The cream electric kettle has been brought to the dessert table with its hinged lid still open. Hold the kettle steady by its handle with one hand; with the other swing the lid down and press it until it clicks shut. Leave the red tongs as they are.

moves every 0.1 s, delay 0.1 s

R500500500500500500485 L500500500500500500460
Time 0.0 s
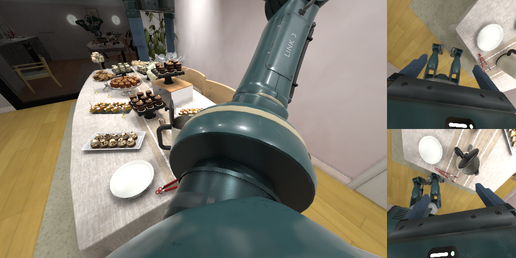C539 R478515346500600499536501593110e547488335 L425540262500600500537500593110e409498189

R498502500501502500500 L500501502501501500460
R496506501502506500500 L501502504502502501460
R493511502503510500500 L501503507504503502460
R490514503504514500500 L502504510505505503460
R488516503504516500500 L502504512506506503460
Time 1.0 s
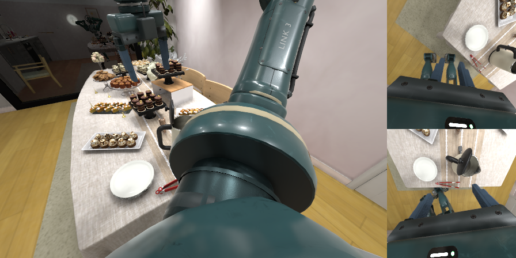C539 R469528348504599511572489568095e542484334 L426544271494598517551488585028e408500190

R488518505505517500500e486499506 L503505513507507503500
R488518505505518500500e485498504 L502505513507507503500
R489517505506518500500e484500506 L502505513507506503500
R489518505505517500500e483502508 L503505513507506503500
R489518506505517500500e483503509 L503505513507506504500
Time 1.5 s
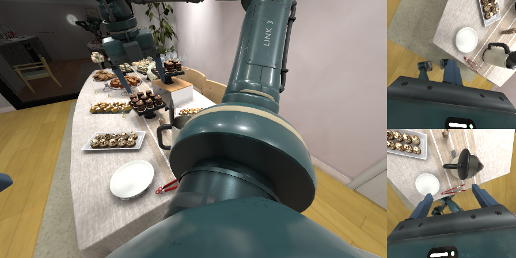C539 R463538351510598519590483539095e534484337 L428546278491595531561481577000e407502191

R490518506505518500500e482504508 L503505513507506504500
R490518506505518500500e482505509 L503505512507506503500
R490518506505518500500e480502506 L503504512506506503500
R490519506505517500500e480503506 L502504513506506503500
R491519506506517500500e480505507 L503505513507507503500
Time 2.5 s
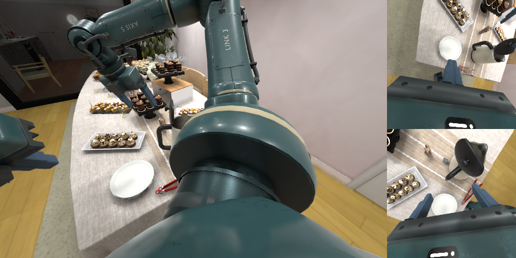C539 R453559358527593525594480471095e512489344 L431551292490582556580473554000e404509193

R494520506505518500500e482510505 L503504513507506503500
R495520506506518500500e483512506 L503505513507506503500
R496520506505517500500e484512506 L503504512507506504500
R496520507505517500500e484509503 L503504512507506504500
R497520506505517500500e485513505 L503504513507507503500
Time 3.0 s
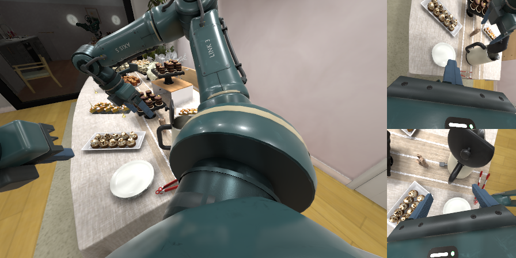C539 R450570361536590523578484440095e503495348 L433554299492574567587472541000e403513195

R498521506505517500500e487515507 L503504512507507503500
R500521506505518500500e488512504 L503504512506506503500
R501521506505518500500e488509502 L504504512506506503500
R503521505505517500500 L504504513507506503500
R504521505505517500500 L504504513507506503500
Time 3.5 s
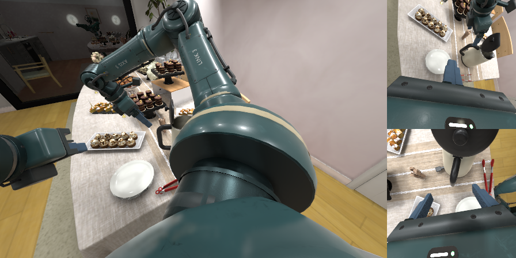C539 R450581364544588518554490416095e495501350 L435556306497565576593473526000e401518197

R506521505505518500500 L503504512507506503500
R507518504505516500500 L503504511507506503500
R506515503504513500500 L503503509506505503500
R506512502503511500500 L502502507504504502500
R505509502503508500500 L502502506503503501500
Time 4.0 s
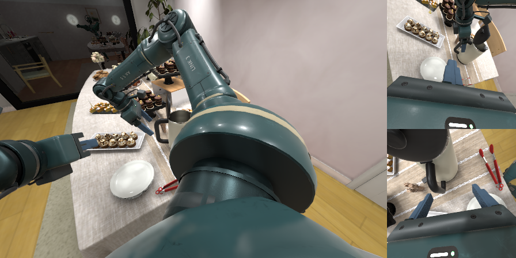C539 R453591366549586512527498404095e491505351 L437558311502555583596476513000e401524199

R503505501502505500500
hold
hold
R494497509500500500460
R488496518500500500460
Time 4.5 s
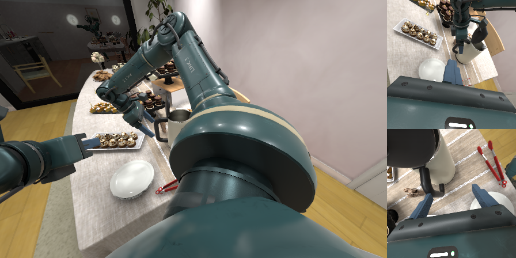C539 R454593367550586511521500402095e491506351 L437559313503553584597476511000e400525199

R489503524500501500460
R494513526500501500465
R503522522
R510528515500500500500
R514528509
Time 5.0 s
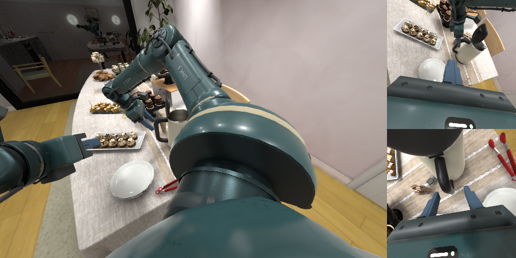C539 R452599379551586510519500402054e486512352 L437558312503553584597476511000e400525199

R513525505
R511519503
R508513502
R504506500
R501502500
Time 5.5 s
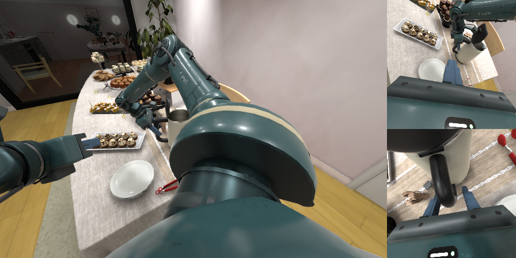C539 R458609381551586510519500402050e487517354 L437558313503553584597476511000e400525199

hold
hold
R500500499500500500460
R500500499500500500460
R500500500500500500460
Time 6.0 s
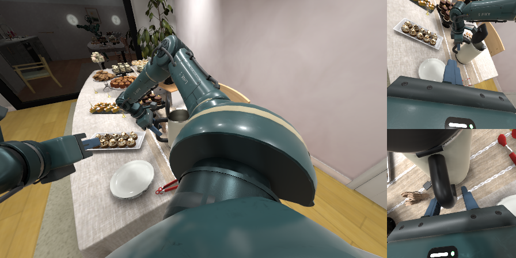C539 R458609381551586510519500402042e487517354 L437558313503553584597476511000e400525199

R500500500500500500462
R500500500
hold
hold
hold
R501500498501502500500 L501501505503503502500
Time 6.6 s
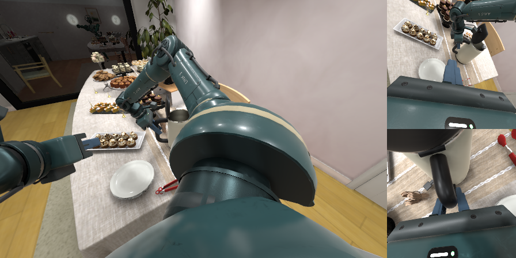C539 R458609381550586510519499402023e487518354 L437558313503553584597476511000e400525199

R502500495501504500500 L503503510506505503500
R502500490500508500500 L505505515508507504500
R501501485500511500500 L506506518510509505500
R497500479500513500500 L506506520511511505500
R494501474500514501500e500501500 L507506520512511505500
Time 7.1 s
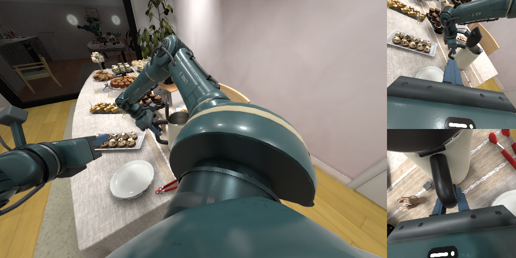C539 R458609377552585504508500400023e487517354 L439561320511542590598483496000e400532202

R490501471500514501500 L508505521513511506500
R488501470500514501500 L508505521513511506500
R486500472500512500500 L507504518511510505500
R487500476500510500500 L506503514509508504500
R490500483500507500500 L504502511507506503500
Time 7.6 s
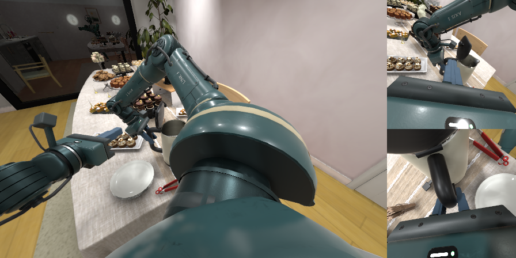C539 R453609362551586493485501401023e484517353 L444563330526524593596496474000e402542208

R493500488499505500500 L503502508505504502500
R496500494 L501501504502502501500
hold
R500500499
hold
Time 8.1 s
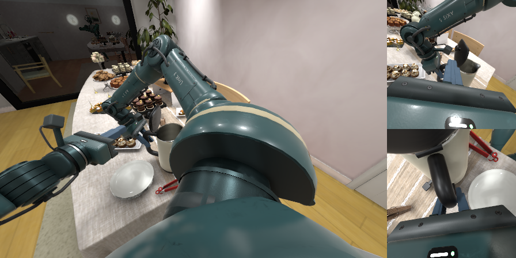C539 R450609358551586490480500402023e482517352 L445564333531519593595500469000e403543211

L501500501
L503502508
L506504516
L511506523
R500500500500501500500 L514507528
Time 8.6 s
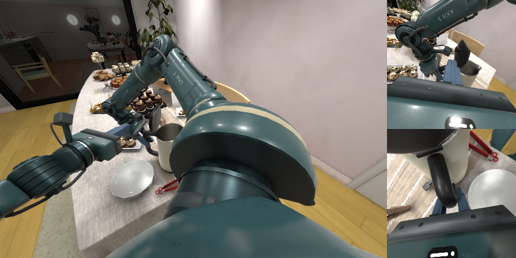C539 R450609358551586490480500402023e482517352 L447565338531519593595500469000e405544215

L516508530
L519508528
L526505519
L532503508
L535505499e512532505
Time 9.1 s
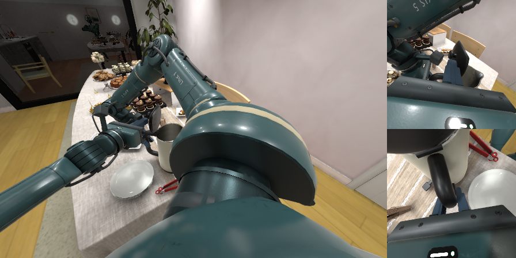C539 R450609358551586490479500402023e482517352 L458568351531519593595500469000e415548229

L536509496e514536504
L532514496e516536503
L528520496
L522523497
L515522498
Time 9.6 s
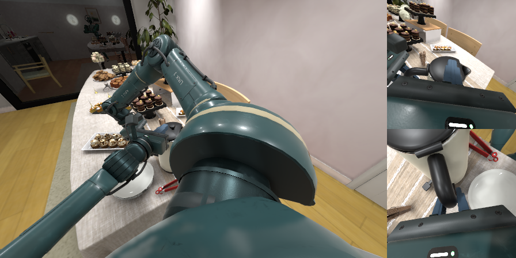C539 R450609358550586490479500402023e482517352 L476576349530519593595500469000e423566231

L509517499e511520498
L505511499e508515497
L502508499e505509498
L500511499e503506498
L498514500e502506498
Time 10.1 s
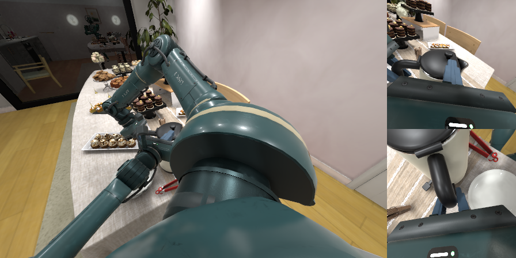C539 R450609358550586489480499402023e482517352 L480582349531518593595500469000e428576230

L498517501e502505499
L497519501e502505499
L496521501e502504498
L494522501e501502499
Le499500499
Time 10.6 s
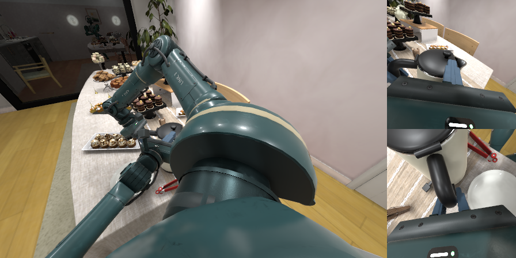C539 R450609359550586489480499402023e482518353 L481583349532514594595500467000e430579230

hold
hold
L492502502494498502540
L492483500493498502540
L495470489496500501540
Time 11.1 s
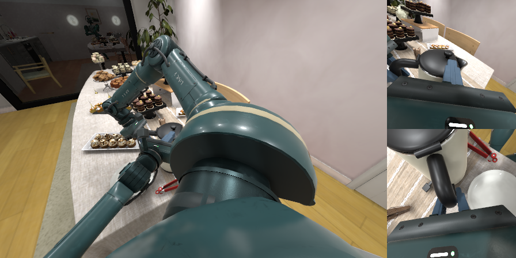C539 R450609358550586489480499402023e482517352 L479582349530517594595500469003e430578229

R500500501501500500500 L499468476499501501540
R502500504501498500500 L495476469499500500540
R504501507501496500500 L493483470499500500540
R508501513501492500500 L492489475500500500540e487502482
R512500519501487499500 L494493482
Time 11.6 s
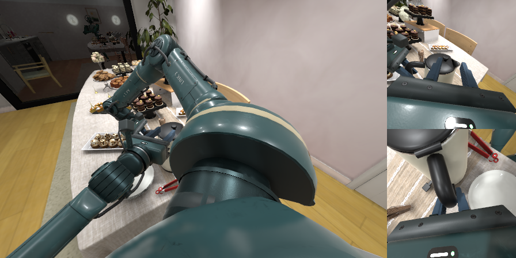C539 R451609359550586490482499402023e483517352 L477568335531519593595500469048e419571224

R515500523501484499500 L497497491
R516500525501483499500
R516500523501485499500
R514500519501487499500
R511500515501490498500 L501500500
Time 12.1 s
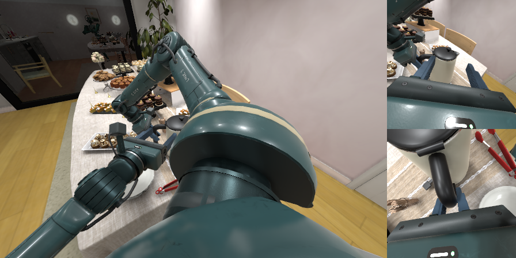C539 R458609370550586503507499400023e488516354 L476567332531519593595500469075e417572220

R508500511501493498500
R505500507
R503500504501498498500
hold
hold
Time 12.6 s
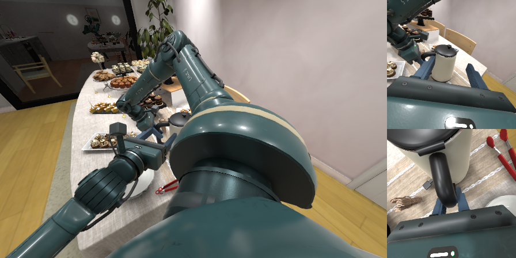C539 R461609373550587507516499401023e491515355 L476567332531519593595500469075e417572220

R501500501501500498540
R501500501501500498540
R501499500501500499540
R500499500501500499540
R500500500
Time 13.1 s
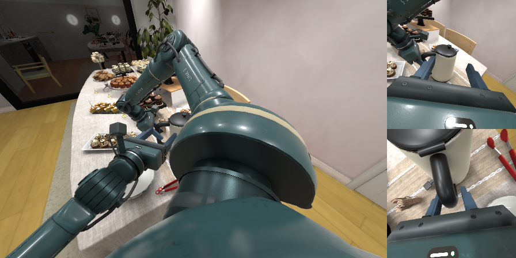C539 R461609373550586508516500401048e490515355 L476567332531519593595500469075e417572220

hold
hold
hold
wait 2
R499499500
R499498500
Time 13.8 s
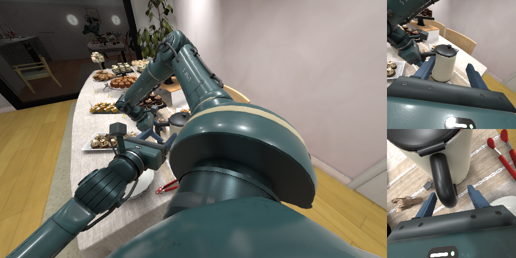C539 R461609373551586508516500401074e490515355 L476567332531519593595500469075e417572220

R498497499
R495491499
R490484498
R485475498
R483470497e497491495
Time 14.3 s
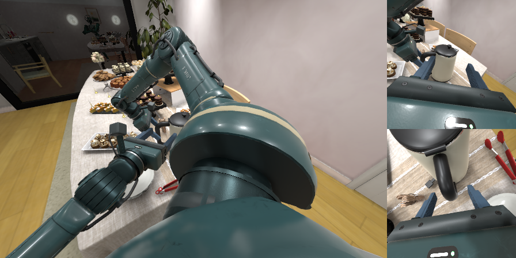C539 R458604373551586508516500401074e489513354 L476567332531519593595500469075e417572220

R483471497
R485475497
R489482498
R494488499
R497494500
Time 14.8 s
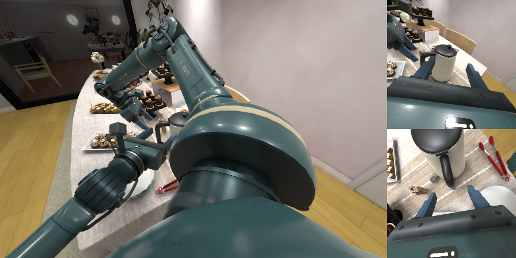C539 R450591372551586508516500401074e487509351 L476567332531519593595500469075e417572220

hold
hold
hold
hold
hold
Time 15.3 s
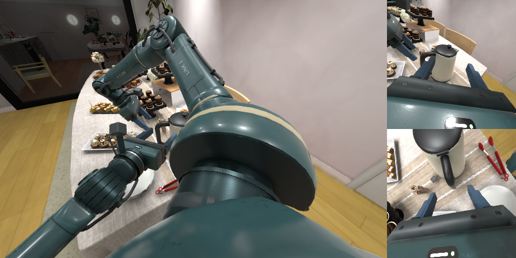C539 R449590372551586508516500401074e486508350 L476567332531519593595500469075e417572220

hold
hold
hold
hold
hold
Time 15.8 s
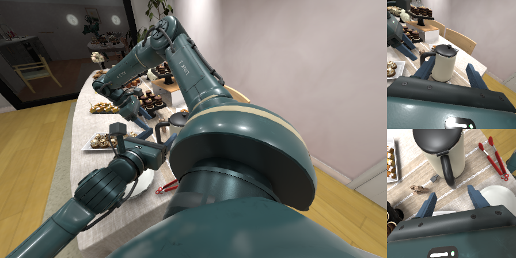C539 R449590372551586508516500401074e486508350 L476567332531519593595500469075e417572220

done
